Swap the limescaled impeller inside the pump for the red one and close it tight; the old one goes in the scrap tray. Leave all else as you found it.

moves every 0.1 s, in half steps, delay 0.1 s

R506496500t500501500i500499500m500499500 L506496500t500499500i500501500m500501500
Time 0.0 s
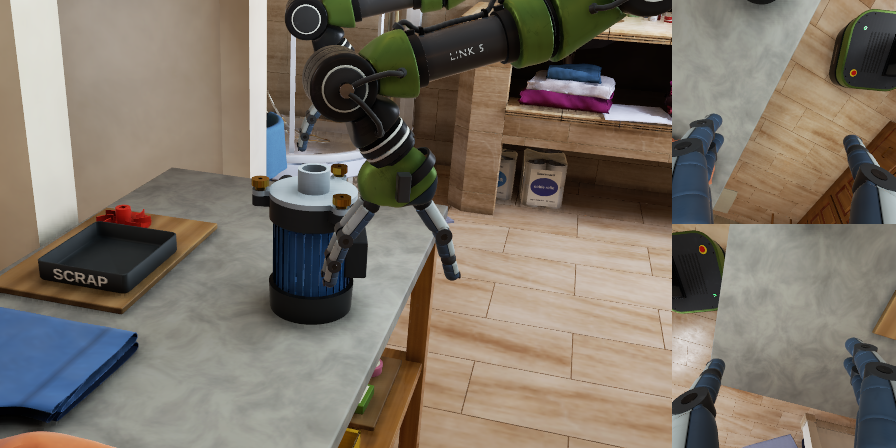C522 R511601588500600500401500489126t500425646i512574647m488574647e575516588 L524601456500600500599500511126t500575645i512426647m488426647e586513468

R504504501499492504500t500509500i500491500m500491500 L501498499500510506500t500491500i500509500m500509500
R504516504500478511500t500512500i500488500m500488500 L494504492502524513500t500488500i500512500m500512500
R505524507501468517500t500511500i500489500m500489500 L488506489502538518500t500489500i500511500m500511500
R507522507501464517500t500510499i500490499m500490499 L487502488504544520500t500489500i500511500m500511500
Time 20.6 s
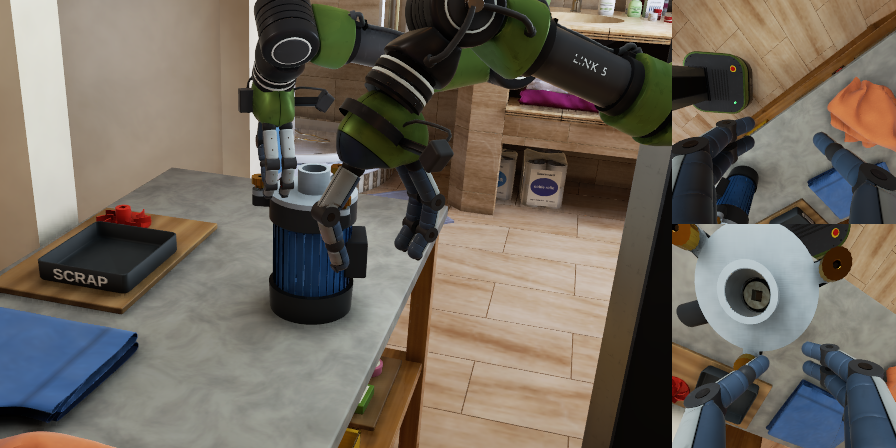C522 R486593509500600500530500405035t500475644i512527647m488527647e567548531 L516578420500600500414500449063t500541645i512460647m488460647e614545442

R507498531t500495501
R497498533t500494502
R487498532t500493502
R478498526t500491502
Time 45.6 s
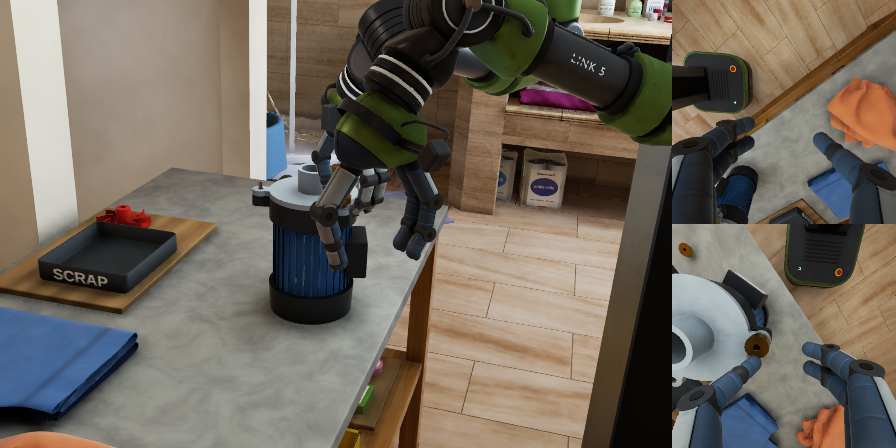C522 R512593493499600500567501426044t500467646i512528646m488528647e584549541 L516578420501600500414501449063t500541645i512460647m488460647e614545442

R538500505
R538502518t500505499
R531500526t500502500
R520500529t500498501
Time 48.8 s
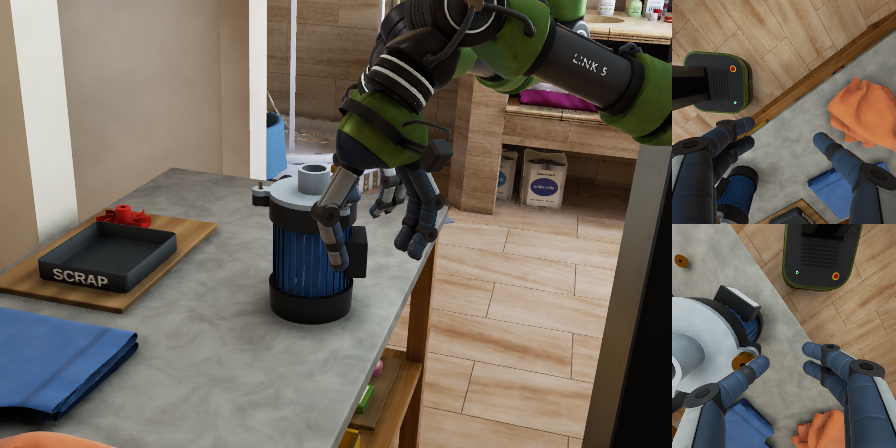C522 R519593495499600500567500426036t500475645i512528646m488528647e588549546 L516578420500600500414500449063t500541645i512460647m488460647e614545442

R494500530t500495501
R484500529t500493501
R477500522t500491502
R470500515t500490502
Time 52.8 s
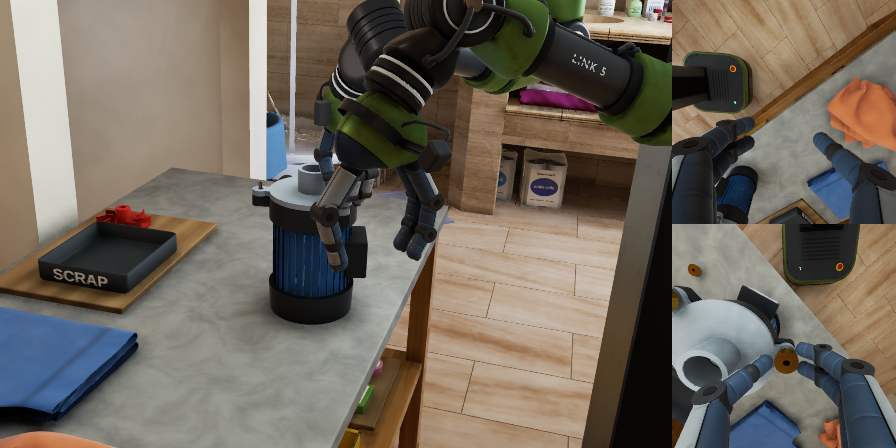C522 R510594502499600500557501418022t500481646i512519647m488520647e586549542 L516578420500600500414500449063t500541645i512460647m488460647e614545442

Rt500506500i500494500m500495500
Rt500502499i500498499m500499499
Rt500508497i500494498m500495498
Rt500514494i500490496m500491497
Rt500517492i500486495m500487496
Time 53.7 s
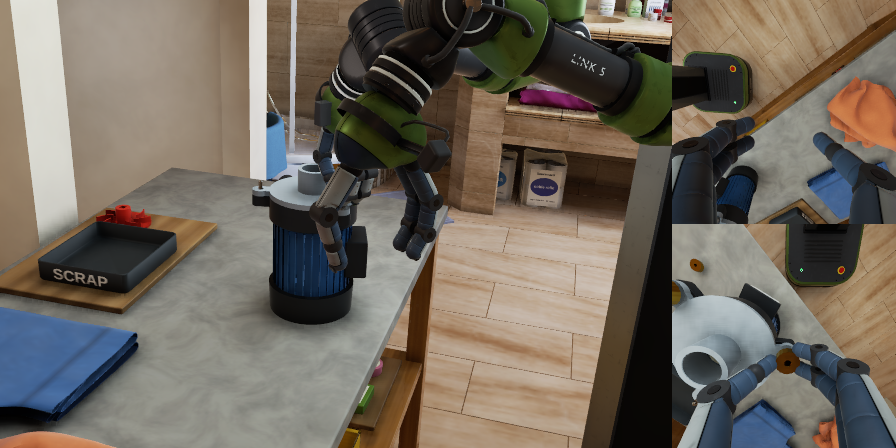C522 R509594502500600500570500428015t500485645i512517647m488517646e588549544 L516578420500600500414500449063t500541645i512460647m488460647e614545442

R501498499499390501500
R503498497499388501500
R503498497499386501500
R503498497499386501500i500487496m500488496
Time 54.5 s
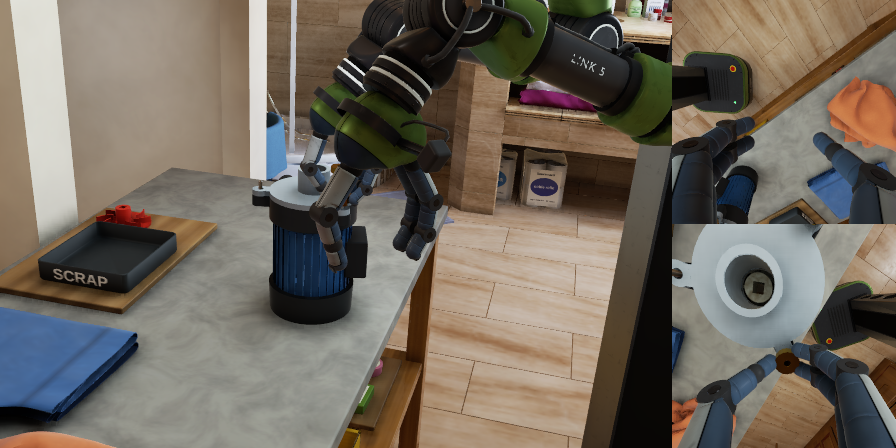C522 R509594501500600500595500532015t500484645i512517647m488517646e601547550 L516578420500600500414500449063t500541645i512460647m488460647e614545442

R503498500
R503498500500500500500
hold
Rt500508497i500493498m500494498
Rt500501500i500499500m500499500
Rt500498500i500501500m500501500
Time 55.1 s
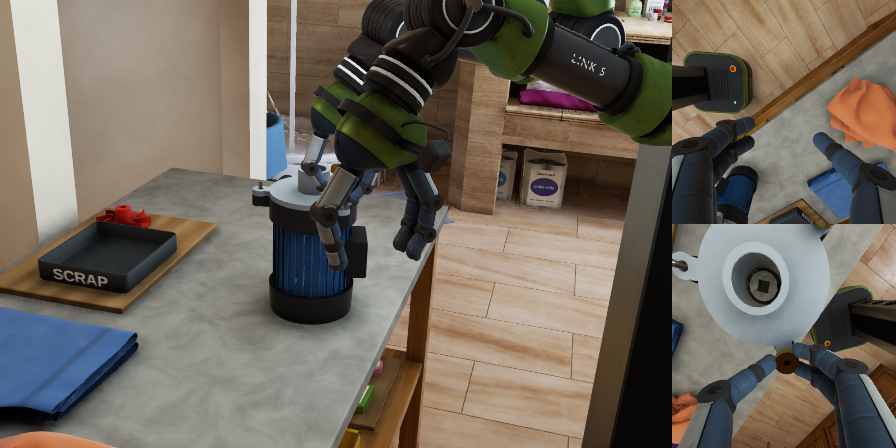C522 R509594501500600499594500534016t500484645i512517647m488517647e601547550 L516578420500600500414500449063t500541645i512460647m488460647e614545442

Rt500498500i500503500m500503500
Rt500497500i500504500m500504500
Rt500492500i500508500m500508500
Rt500490500i500509499m500508500
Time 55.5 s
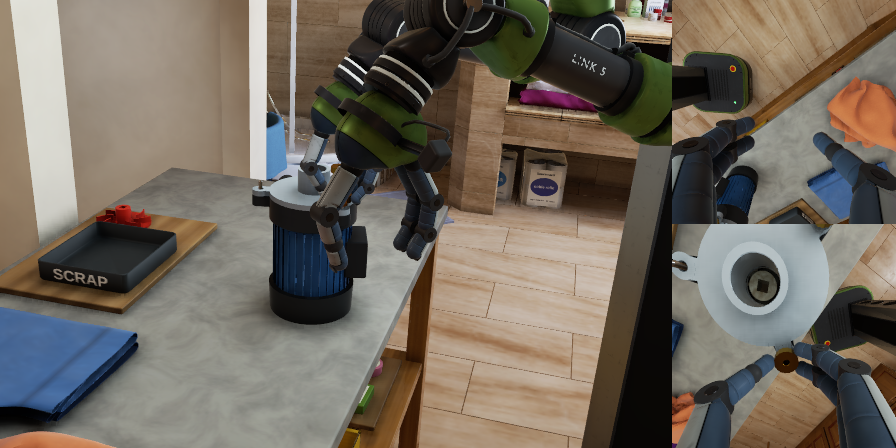C522 R509594501500600499594500534023t500481645i512521647m488520647e601547550 L516578420500600500414500449063t500541645i512460647m488460647e614545442

Ri500506499
hold
hold
R503500500500516500500
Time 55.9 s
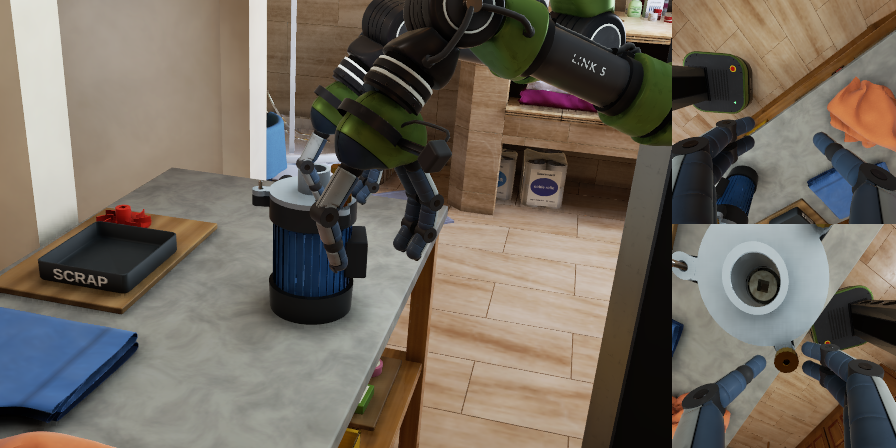C522 R509594501500600499594500534039t500471645i512528646m488527647e601547550 L516578420500600500414500449063t500541645i512460647m488460647e614545442

R501500501500546500500
R501500501500572500500
R501498501500588500500
R501498501501576501500
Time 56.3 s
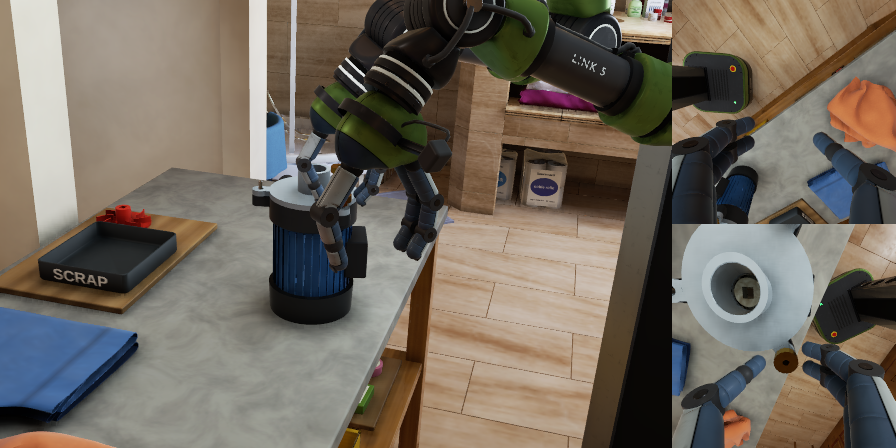C522 R509594502500600499600500501039t500471645i512528646m488527647e598547550 L516578420500600500414500449063t500541645i512460647m488460647e614545442

R501498501501548501500
R501498501501522501500
hold
hold
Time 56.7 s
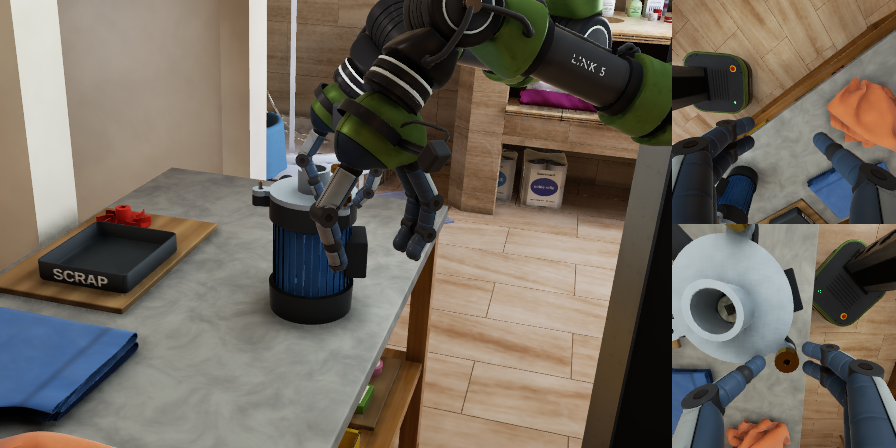C522 R509594502500600500598500480039t500471645i512528646m488527647e596548550 L516578420500600500414500449063t500541645i512460647m488460647e614545442

hold
Rt500504500i500496500m500495500
Rt500505500i500495500
Rt500505500m500495500
Rt500505500i500495500m500495500
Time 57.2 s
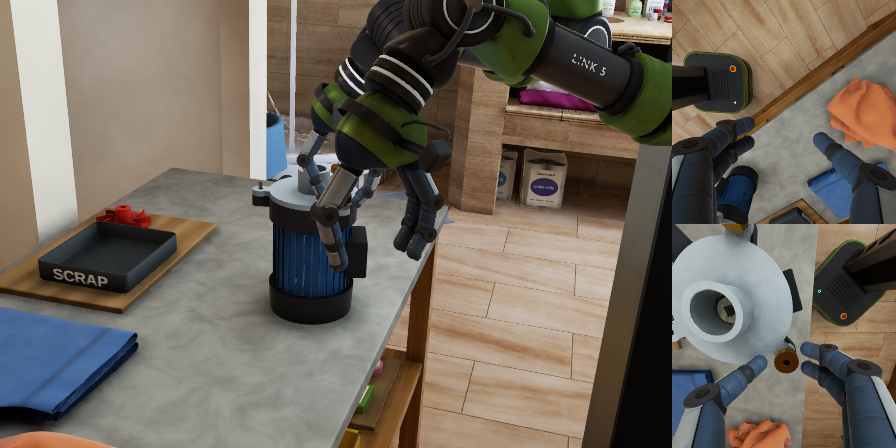C522 R509594502500600500598500480032t500475645i512524646m488524647e596548550 L516578420500600500414500449063t500541645i512460647m488460647e614545442

Rt500505500i500495500m500495500
Rt500505500m500495500
Rt500505500i500495500m500495500
Rt500505500i500495500m500494500
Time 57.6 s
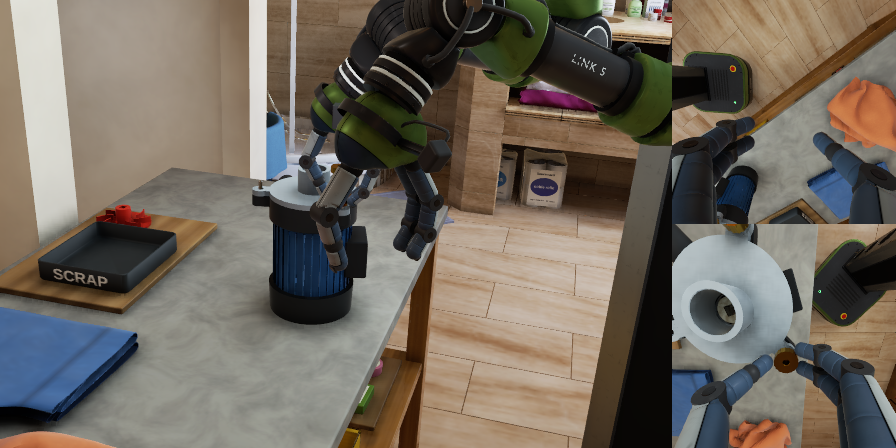C522 R509594502500600500598500480021t500481645i512519646m488519647e596548550 L516578420500600500414500449063t500541645i512460647m488460647e614545442

Rt500501500m500499500
Ri500498500m500500499
Rt500506498i500497499m500494498
Rt500511496i500494498m500490497
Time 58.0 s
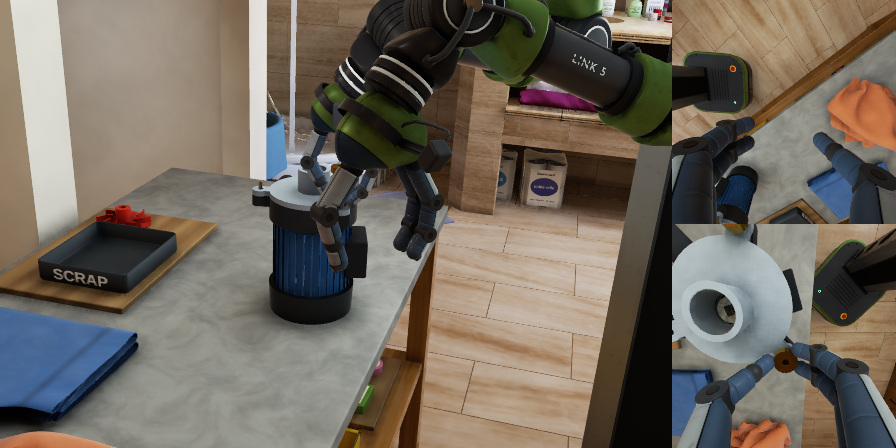C522 R509594502500600500598500480019t500482646i512517647m488518647e596548550 L516578420500600500414500449063t500541645i512460647m488460647e614545442

R501500499500492500500
R503500500500458500500i500493497
R503496500500426500500
R503474500499432501500
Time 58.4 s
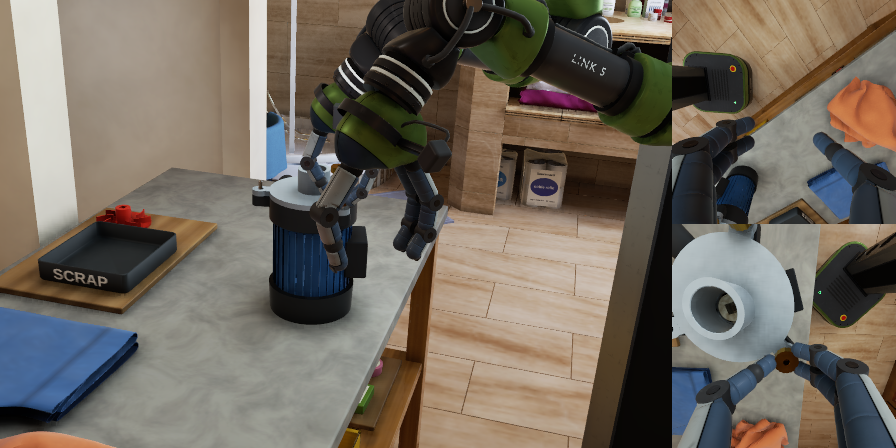C522 R509594502500600500600500492016t500484645i512516646m488517647e598547550 L516578420500600500414500449063t500541645i512460647m488460647e614545442

R500448506t500510497i500493498m500491497
R494422533499496501500t500511496i500492497m500490496
R487410567500518500500t500508497i500494498m500492497
R479406600500532500500
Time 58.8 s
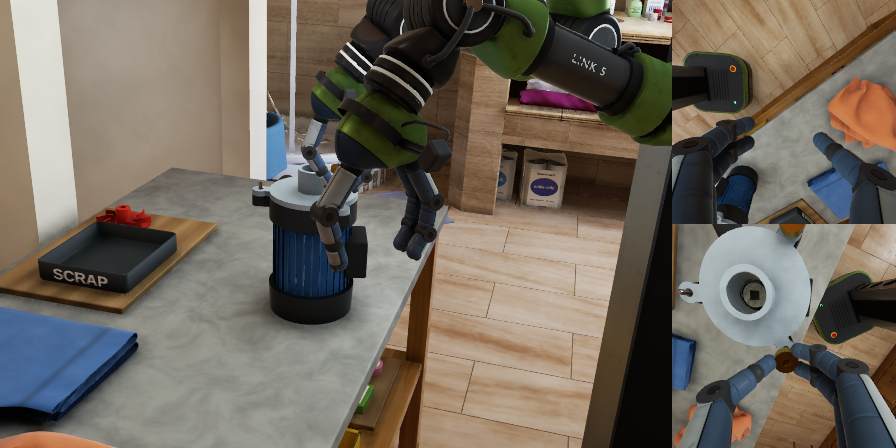C522 R509586504500600499599501513015t500484645i512516646m488516647e600547549 L516578420500600500414500449063t500541645i512460647m488460647e614545442

R474410620500540500500t500510496i500492497m500491497
R470426636500546500500t500511496m500490497
R469446646501552499500t500512495i500490496m500489496
R468474653501554499500i500490497
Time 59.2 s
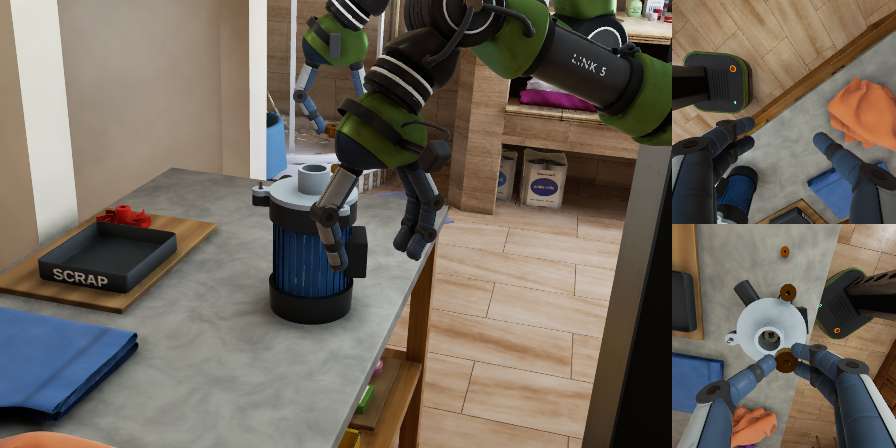C522 R504572524499600499600500491015t500484645i512516646m488516647e599548543 L516578420500600500414500449063t500541645i512460647m488460647e614545442

R468502653501552499500
R471544641503546500500
R474580623503538500500
R480616596503528500500
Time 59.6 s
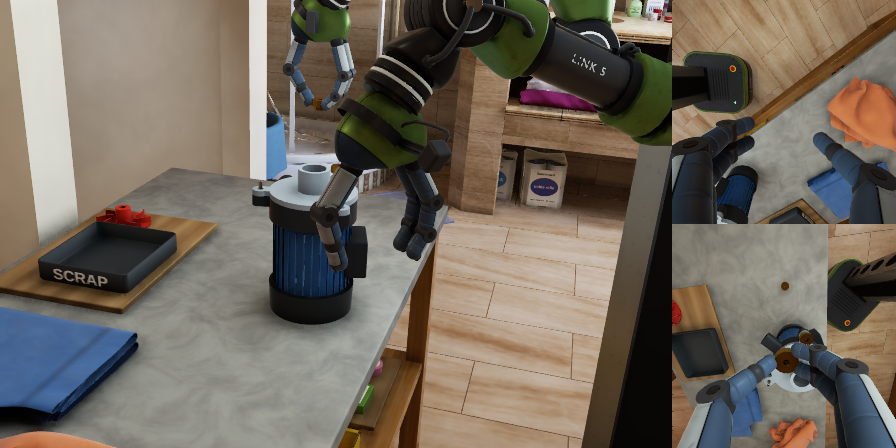C522 R499573548500600498593499463015t500484645i512516646m488516647e596548538 L516578420500600500414500449063t500541645i512460647m488460647e614545442

R486636574501522501500
R490650558501516501500
R492654553501514501500
R492656550501512501500
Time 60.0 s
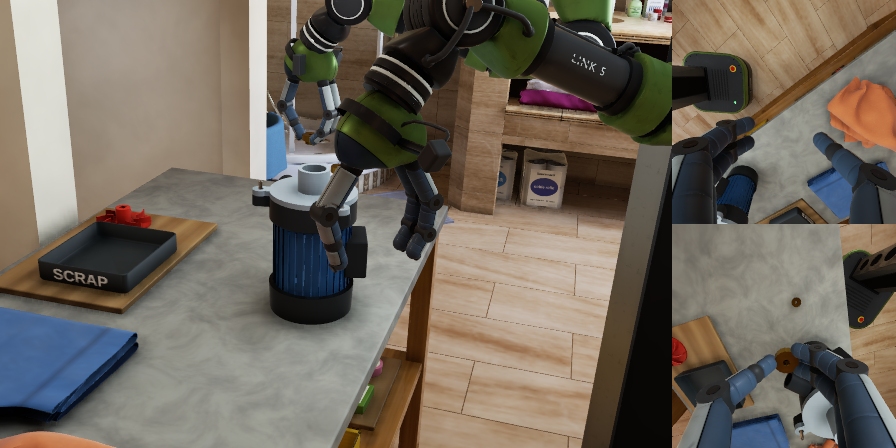C522 R496596561500600499588499452015t500484645i512516646m488516647e596548537 L516578420500600500414500449063t500541645i512460647m488460647e614545442

R491654549501512501500
R491654549503512503500
R492652547501510501500
R495640538501508501500
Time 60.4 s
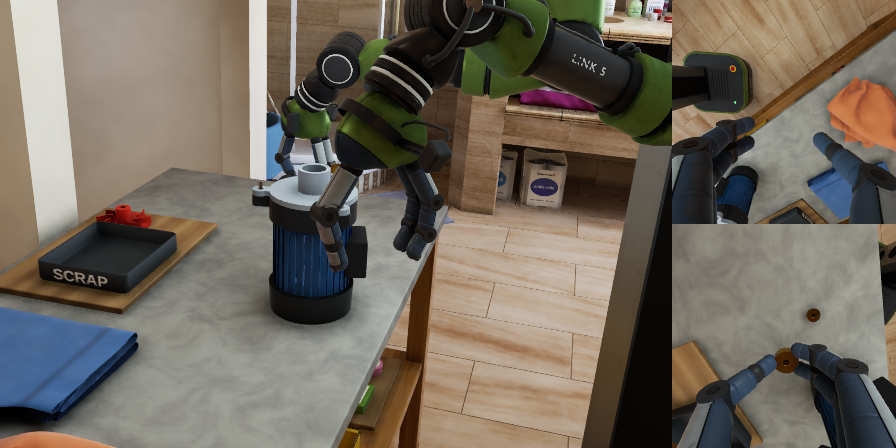C522 R494621570500600499584499446015t500484645i512516646m488516647e589549537 L516578420500600500414500449063t500541645i512460647m488460647e614545442

R498622528501506501500
R501590514
R502560507
R503532500
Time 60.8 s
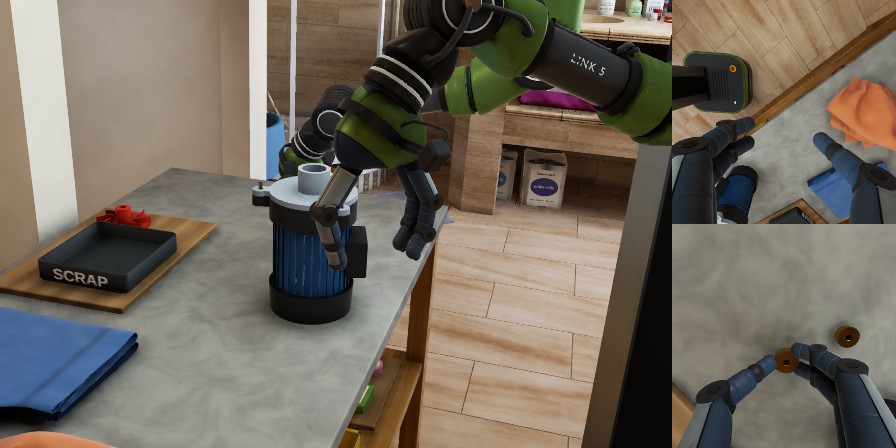C522 R493641574500600499583499443015t500484645i512516646m488516647e582549539 L516578420500600500414500449063t500541645i512460647m488460647e614545442

hold
Rt500507498i500493497m500492497
hold
R503500500
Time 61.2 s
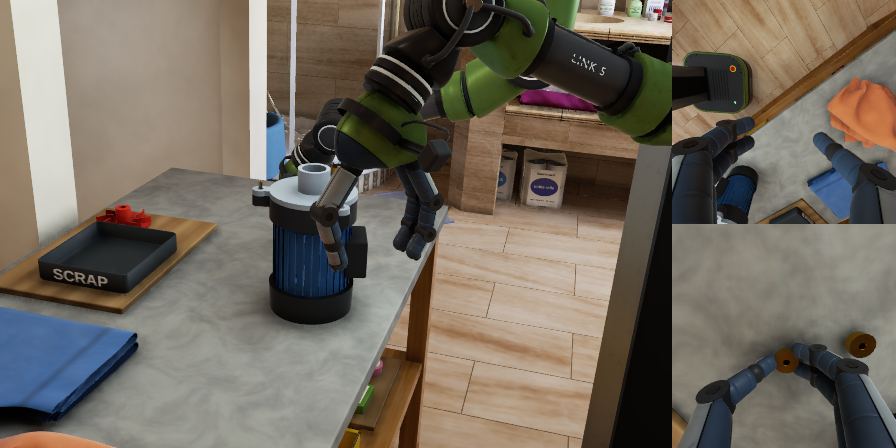C522 R493644574500600500582500443015t500484645i512516646m488516647e582549540 L516578420500600500414500449063t500541645i512460647m488460647e614545442

hold
Rt500504499i500497499m500496499
Rt500501500i500500501m500500501
Rt500499500i500502500m500502500
Rt500497500i500503500m500503500
Rt500496499i500504499m500504499
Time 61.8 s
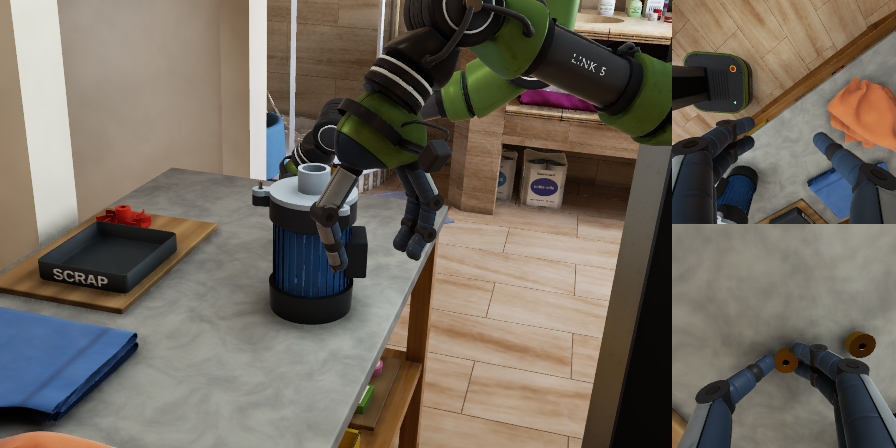C522 R493644574500600500582500443019t500482646i512517646m488518647e582549540 L516578420500600500414500449063t500541645i512460647m488460647e614545442

Rt500492500i500508500m500508500
Rt500491500i500509500m500509500
hold
hold
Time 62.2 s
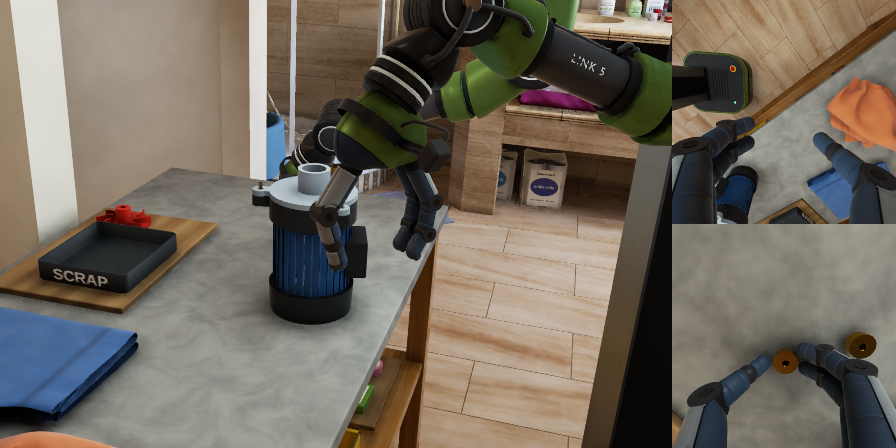C522 R493644574500600500582500443035t500473645i512525646m488526647e582549540 L516578420500600500414500449063t500541645i512460647m488460647e614545442

Rm500501500
R501482499
R501454499500502500500
R503416494500506500500
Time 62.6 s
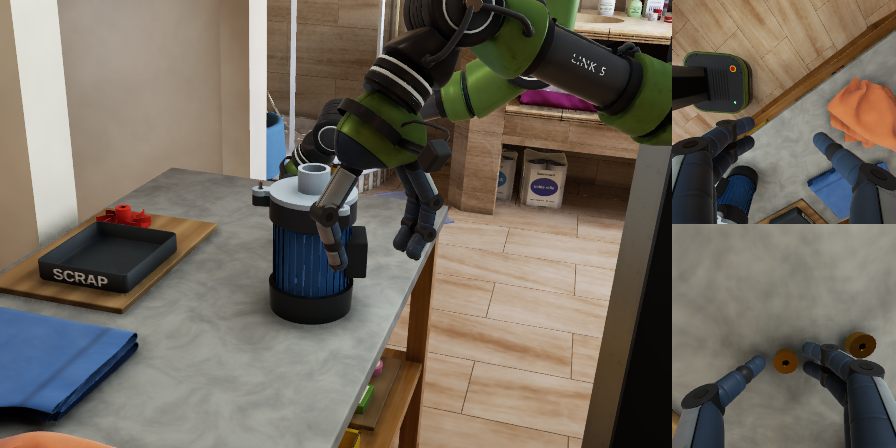C522 R493643574500600500582500443039t500471645i512527646m488528647e583549539 L516578420500600500414500449063t500541645i512460647m488460647e614545442

R508384488500514500500
R510362480500520500500
R515352475500526500500
R514348472500528500500
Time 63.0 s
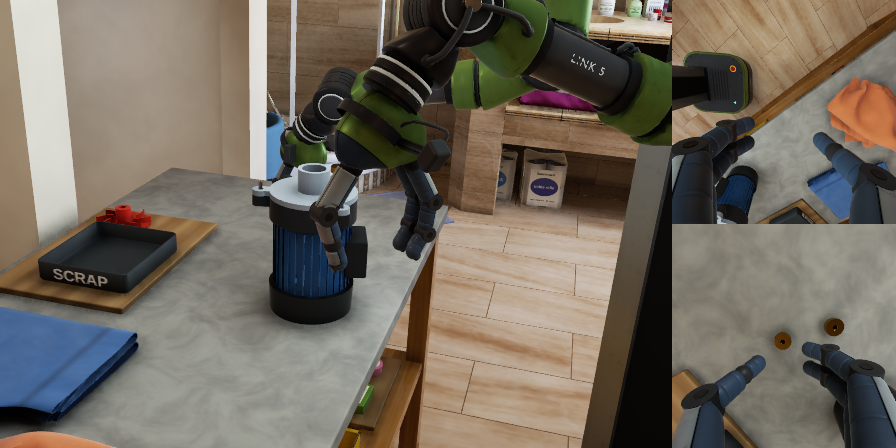C522 R494624572499600500578500437039t500471645i512528646m488528647e590549537 L516578420500600500414500449063t500541645i512460647m488460647e614545442

R514346472500528500500
R517348467499528499500
R521354457499526499500
R531376434499522499500
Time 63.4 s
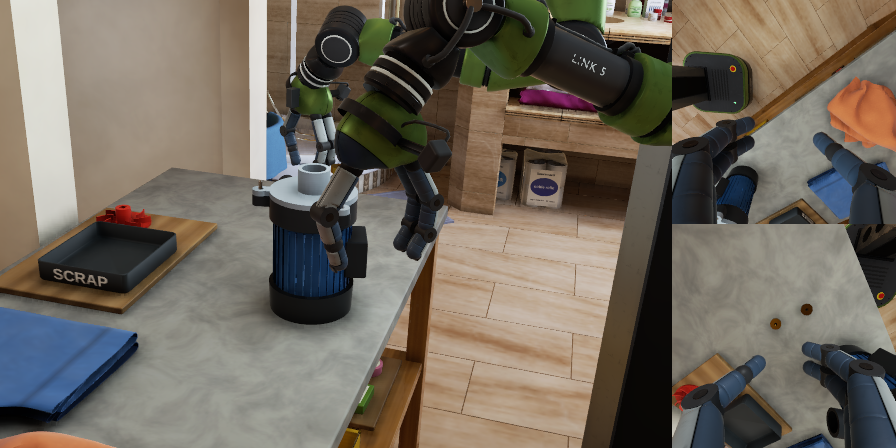C522 R496599567499600500567501425039t500471645i512528646m488528647e594549537 L516578420500600500414500449063t500541645i512460647m488460647e614545442

R544408405
R556448380499504499500
R561482366499494499500
R557512376499490499500
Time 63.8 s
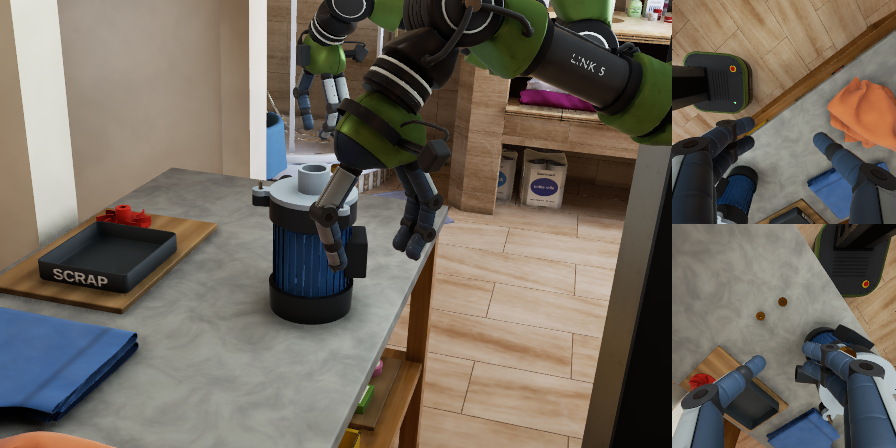C522 R503584551499600500561501421039t500471645i512528646m488528647e600548541 L516578420500600500414500449063t500541645i512460647m488460647e614545442

R547536402499490499500
R531540436499492499500
R517530467
R507514487
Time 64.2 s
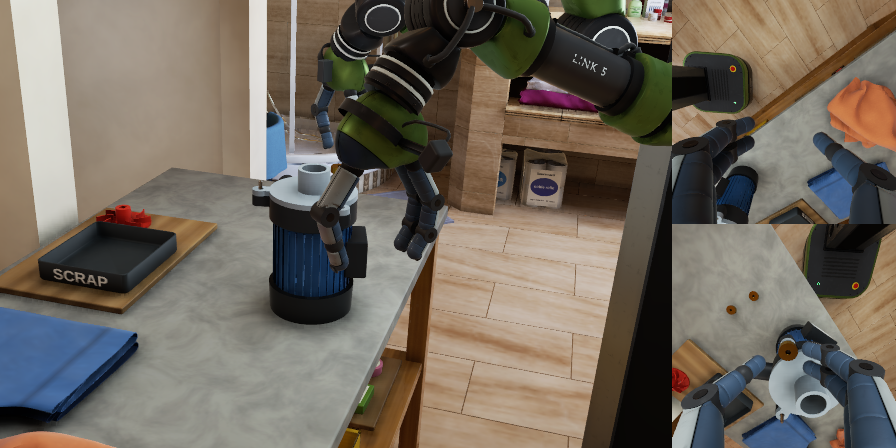C522 R510589536499600500565501424039t500471645i512528646m488528647e604547546 L516578420500600500414500449063t500541645i512460647m488460647e614545442

hold
hold
hold
R506510500
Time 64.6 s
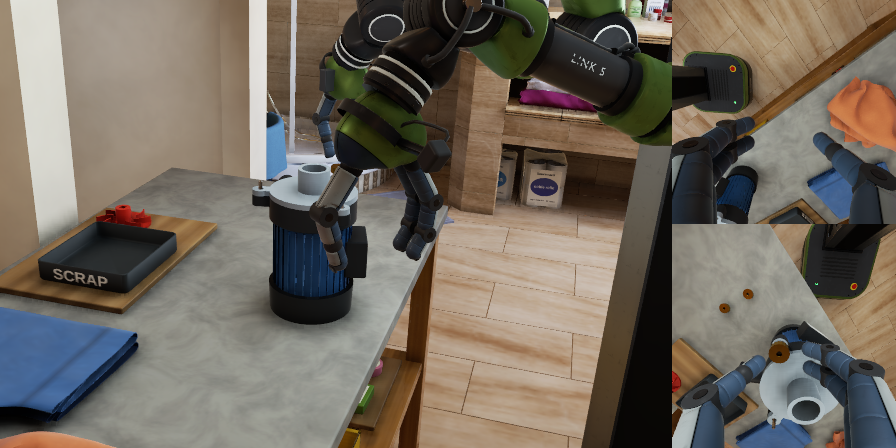C522 R510590535500600500566500425039t500471645i512528646m488528647e604547546 L516578420500600500414500449063t500541645i512460647m488460647e614545442

R507522498501500499500
R508524497
R508516491
R502506486
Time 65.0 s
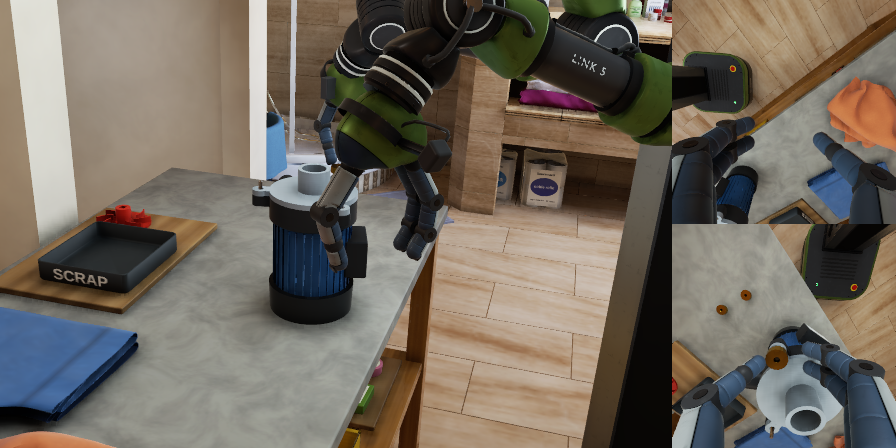C522 R511593534500600500566500425040t500471645i512528646m488528647e605546546 L516578420500600500414500449063t500541645i512460647m488460647e614545442

R496500478
R496500472
R500500467t500503500
R510502468t500504500
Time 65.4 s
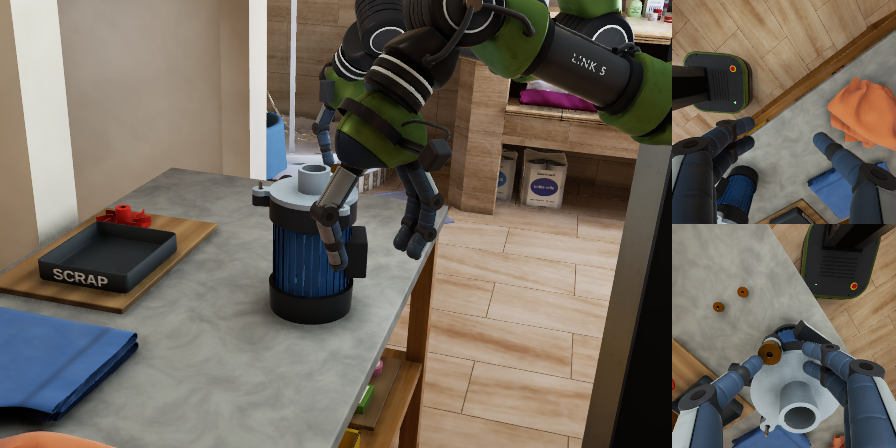C522 R510593531500600501566500425043t500467646i512528646m488528647e602547547 L516578420500600500414500449063t500541645i512460647m488460647e614545442

R519500471t500506500
R527500479t500507499
R535500489
R538502500t500507499
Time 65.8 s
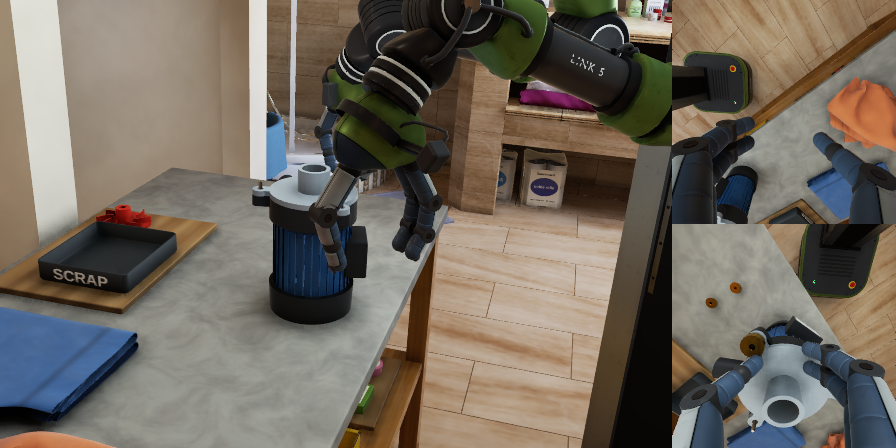C522 R512593526499600500566501425041t500470646i512528646m488528647e603547549 L516578420501600500414501449063t500541645i512460647m488460647e614545442

R540502512
R535502521
R524498524t500498500
R513498528t500496501
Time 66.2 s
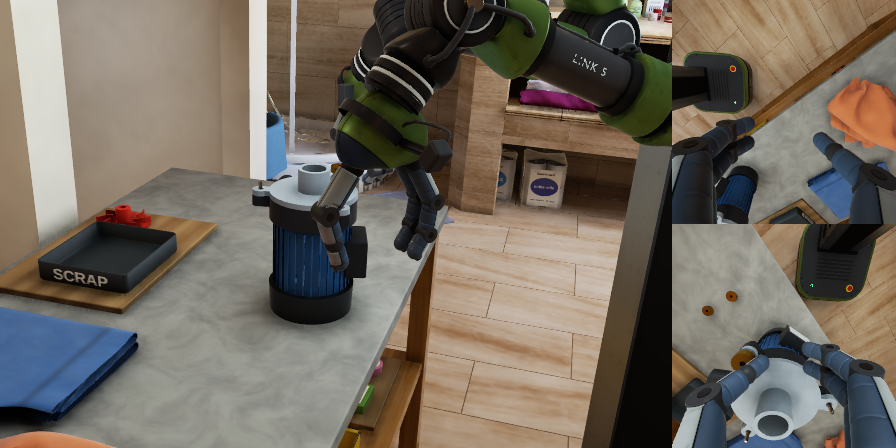C522 R518594528500600500566500425036t500475645i512528646m488528647e608545551 L517578420500600500414500449063t500541645i512460647m488460647e614545442

R503498530
R493500529t500495501
R486500528t500494501
R477500522t500493501
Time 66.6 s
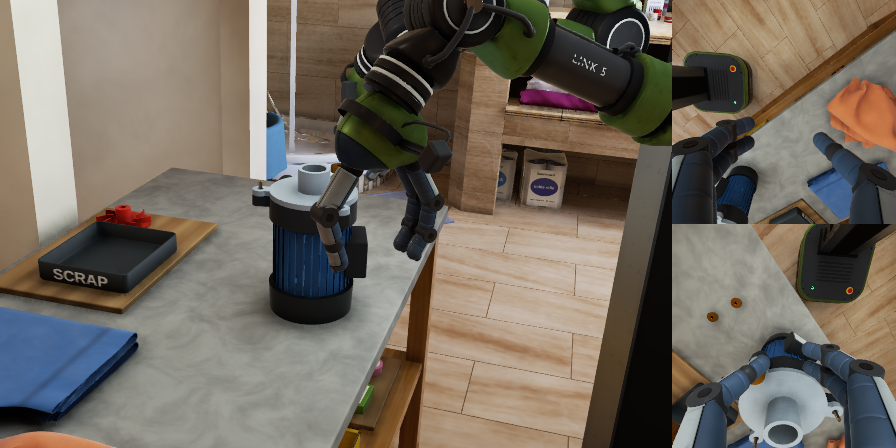C522 R518593533501600500566500425035t500476645i512528646m488528647e610545550 L516578420500600500414500449063t500541645i512460647m488460647e614545441

R471500514t500492501
R466498504t500491501
R466498493t500492501
R471500481
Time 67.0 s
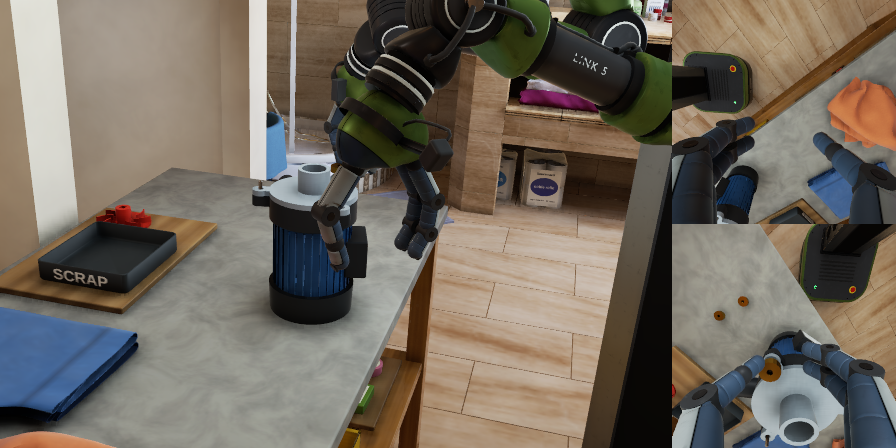C522 R513593535500600500566500425043t500467646i512528646m488528647e606546547 L516578420500600500414500449063t500541645i512460647m488460647e614545442

R480500474t500499500
R492498471t500503500
R502498472t500505500
R510498474t500506500
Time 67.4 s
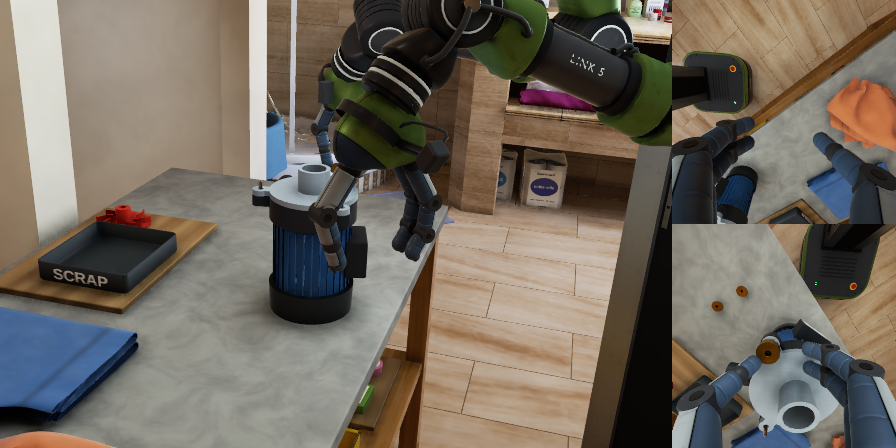C522 R510593530500600500566500425045t500466646i512528646m488528647e602547547 L516578420500600500414500449063t500541645i512460647m488460647e614545442

R517498475t500507499
R526500480t500508499
R535500486t500509498
R540500498t500509498
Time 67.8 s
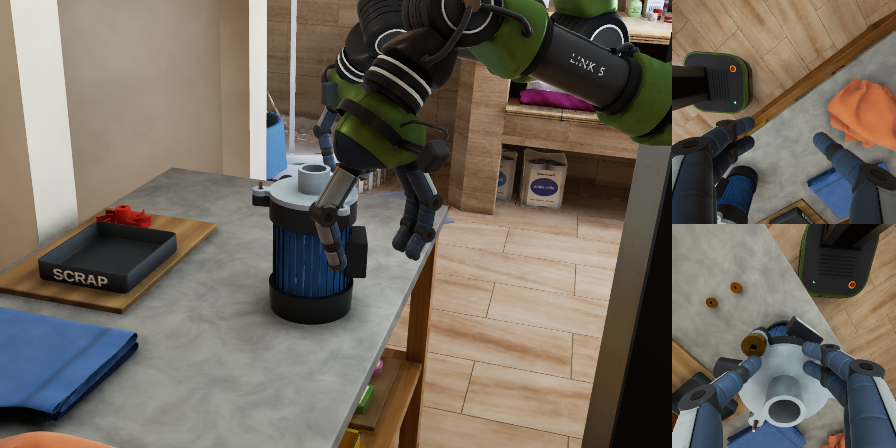C522 R512593526499600500566501425041t500469646i512528646m488528647e602547549 L516579420501600500414501449063t500541645i512460647m488460647e614545442

R543500509t500507499
R538500521t500504499
R525500526t500499500
R513500528t500496501
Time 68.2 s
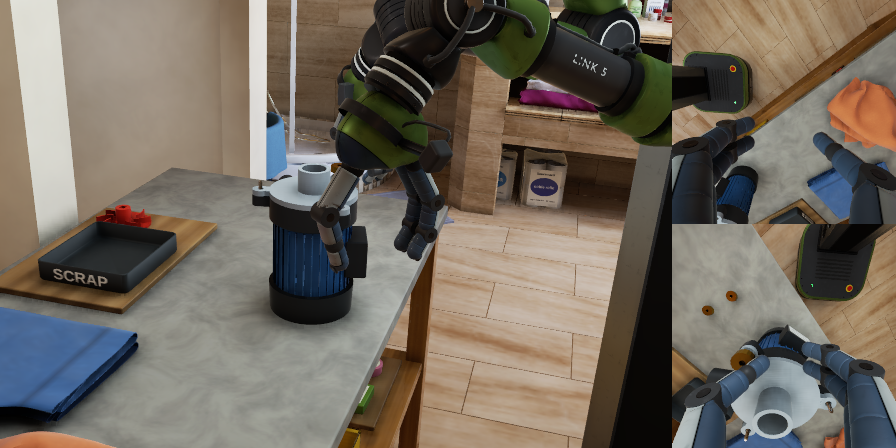C522 R518593528500600500566500425035t500476644i512528646m488528647e608545551 L517578420500600500414500449063t500541645i512460647m488460647e614546442

R503500530
R494500527t500496501
R486498528
R478498521t500494501
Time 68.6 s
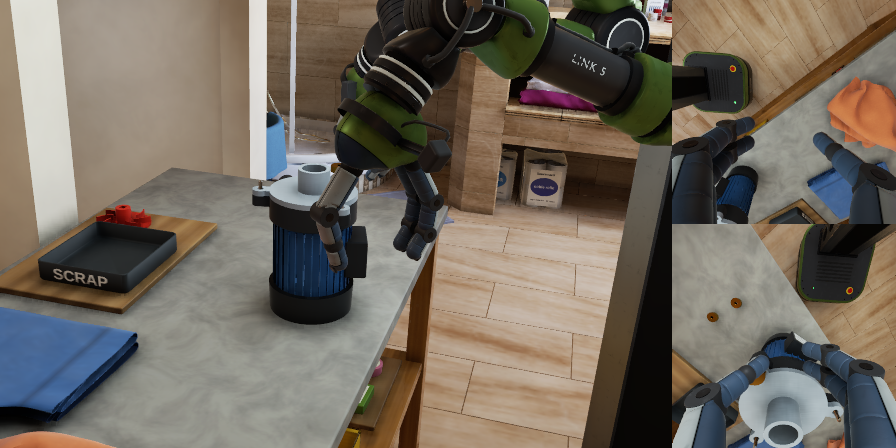C522 R518593533501600500566500425035t500476645i512528646m488528647e610545550 L516578420500600500414500449063t500541645i512460647m488460647e614545441

R471498514t500493501
R466498504t500492502
R467500494t500493501
R476500491
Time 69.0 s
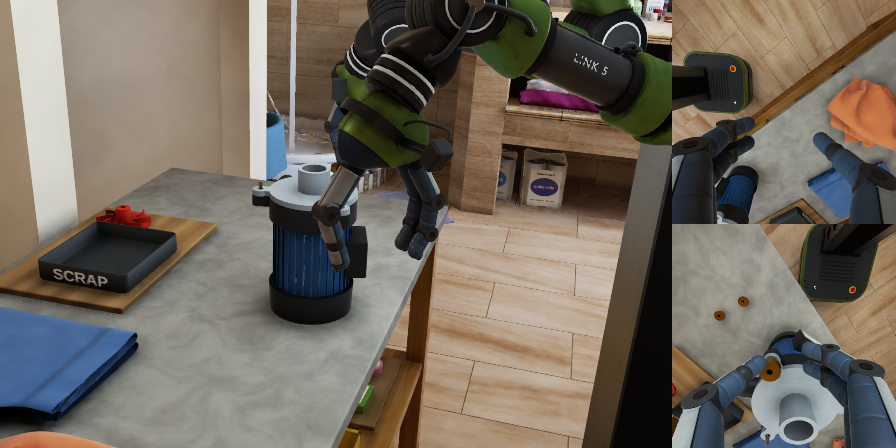C522 R513593535500600500566500424042t500468646i512528646m488528647e606546547 L517578420500600500414500449063t500541645i512460647m488460647e614545442

hold
Rt500501500
Rt500503500
R504498501t500504500
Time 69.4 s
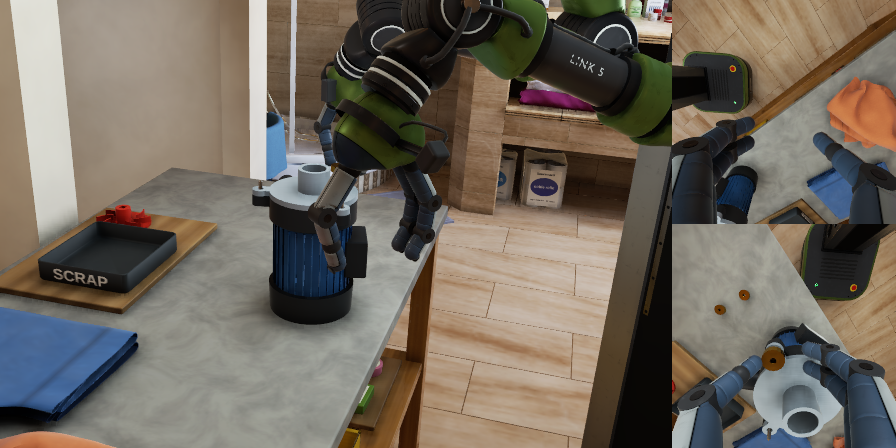C522 R511593533500600500566500425043t500468646i512528646m488528647e605546547 L516578420500600500414501449063t500541645i512460647m488460647e614545442

hold
R498500496t500504499
R494500486t500504499
R495498476t500504499
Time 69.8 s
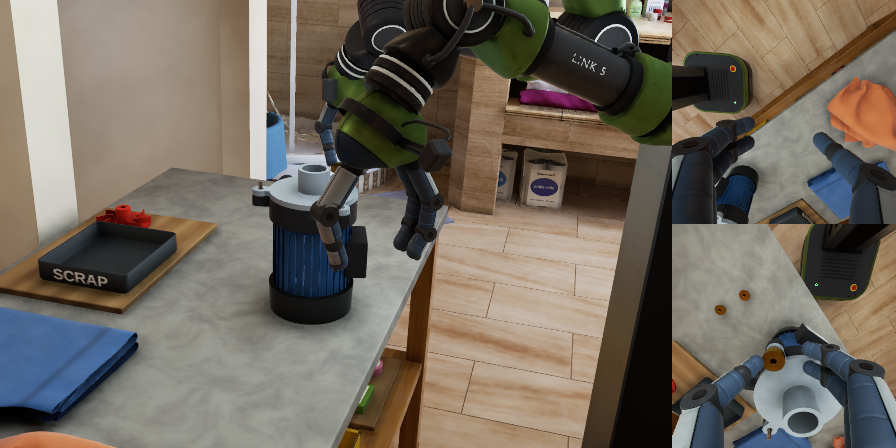C522 R511593533500600500566500425042t500469646i512528646m488528647e604547547 L516578420500600500414500449063t500541645i512460647m488460647e614545442

R499498469
R506498467t500505499
R514500470t500507499
R524500476
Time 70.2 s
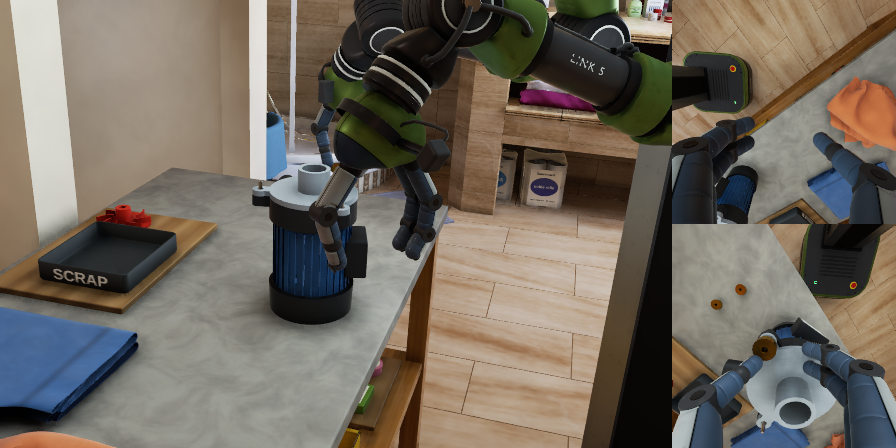C522 R510593528500600500566500425043t500468646i512528646m488528647e602547547 L516578420500600500414500449063t500541645i512460647m488460647e614545442

R532500483t500508499
R536500493
R540502504t500506499
R539502517
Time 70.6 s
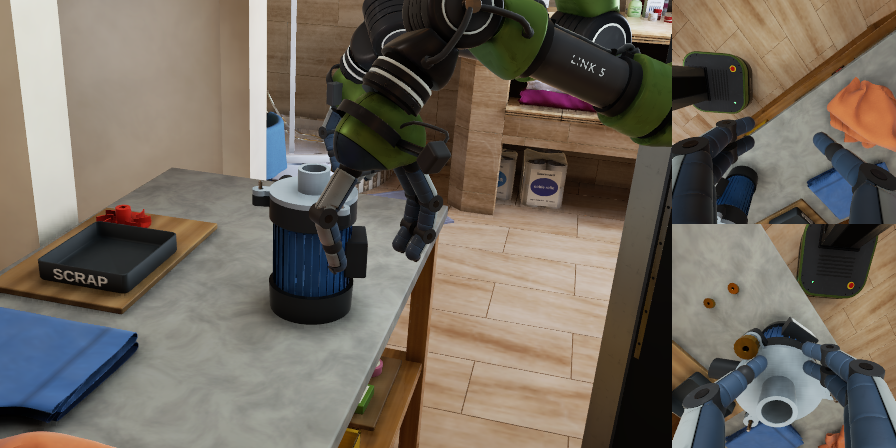C522 R514593526500600500566500425035t500475645i512528646m488528647e604546550 L516578420500600500414501449063t500541645i512460647m488460647e614545442

R531500523t500499500
R520500526t500496501
R507498528t500495501
R498500528
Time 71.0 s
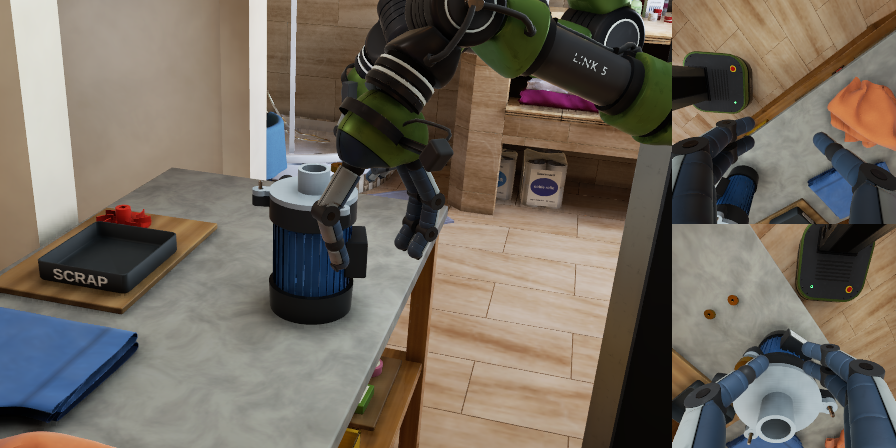C522 R519593530500600500566500425036t500474645i512528646m488528647e609545551 L516578420500600500414500449063t500541645i512460647m488460647e614545442

R488498527t500496501
R481498523t500495501
R474498520t500494501
R468500508t500492501
